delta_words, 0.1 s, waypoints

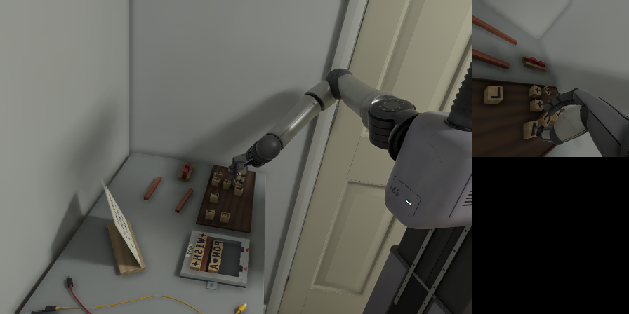R 95 639 1021, -3 100 4, -50 -5 86, 29, tips 13 19 105, 20 60 105, 5 61 105, -8 34 55. Base. Camera 1495, 7 48 88, 99 -14 0

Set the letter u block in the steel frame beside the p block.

R right 5 down 5 away 30 cw 8 close 1t500500500i500500500m500499500r500500500 B500500500
